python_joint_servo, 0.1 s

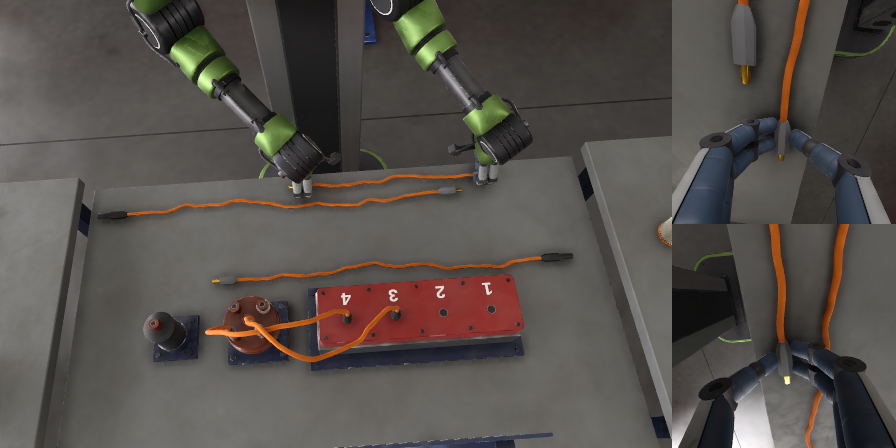R joints -43 -12 85 25 -103 43, 214 -40 17, 2 -3 -100, 100 1 2, 12, tips 0 -14 145, 12 15 146, -12 15 146. L joints 35 -18 90 -24 -101 -31, 212 376 16, 5 9 -99, -100 -2 -5, 10, tips 0 13 143, 12 -15 145, -12 -15 145. Torso joints 809. Base. Camera 780 28 1040, -41 0 -91, 6 100 -3
right.servo_j([-0.756, -0.208, 1.484, 0.435, -1.805, 0.749])
right.gripper.move(0.012)
right.move_thumb(0.000, -0.014, 0.145)
right.move_index(0.012, 0.015, 0.146)
right.move_middle(-0.012, 0.015, 0.146)
left.servo_j([0.617, -0.312, 1.570, -0.416, -1.766, -0.539])
left.gripper.move(0.010)
left.move_thumb(0.000, 0.013, 0.143)
left.move_index(0.012, -0.015, 0.145)
left.move_middle(-0.012, -0.015, 0.145)
torso.move(0.809)
base.move(0.000, 0.000, 0.000)

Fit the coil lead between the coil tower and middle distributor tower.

right.servo_j([-0.757, -0.207, 1.479, 0.433, -1.800, 0.750])
right.gripper.move(0.000)
right.move_thumb(0.000, 0.013, 0.129)
right.move_index(0.012, -0.009, 0.135)
right.move_middle(-0.012, -0.007, 0.136)
left.servo_j([0.617, -0.310, 1.569, -0.416, -1.766, -0.538])
left.gripper.move(0.000)
left.move_thumb(0.000, -0.010, 0.130)
left.move_index(0.012, 0.006, 0.136)
left.move_middle(-0.012, 0.006, 0.136)
